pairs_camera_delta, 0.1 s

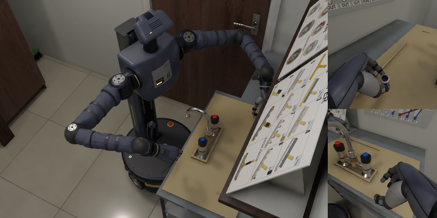R 47 196 1663, 22 17 96, 95 21 -25, 20, tips 15 22 124, 15 72 125, 6 43 74, -10 41 66, -21 40 59. L 475 29 1861, -44 75 49, -48 -66 58, 10, tips 15 -28 125, 15 -63 126, 6 -44 65, -10 -41 58, -21 -40 53. Base. Camera 1556, -7 -63 -77

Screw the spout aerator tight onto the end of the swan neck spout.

R: position x=+0 y=+0 z=+0 grip=-1 thumb thumb_x=+0 thumb_y=+0 thumb_z=+0 index index_x=+0 index_y=-1 index_z=+0 middle middle_x=+0 middle_y=+0 middle_z=+0 ring ring_x=+0 ring_y=+0 ring_z=+0 little little_x=-1 little_y=+0 little_z=+0 | L: position x=+2 y=-35 z=-32 rotation rx=-0.5 ry=-5.0 rz=-6.2 grip=-10 thumb thumb_x=+0 thumb_y=-9 thumb_z=-2 index index_x=+1 index_y=+9 index_z=-3 middle middle_x=+0 middle_y=+0 middle_z=-1 ring ring_x=+0 ring_y=-1 ring_z=-1 little little_x=+0 little_y=-1 little_z=-1 | base forward=+0 left=+0 turn_left=+0.0
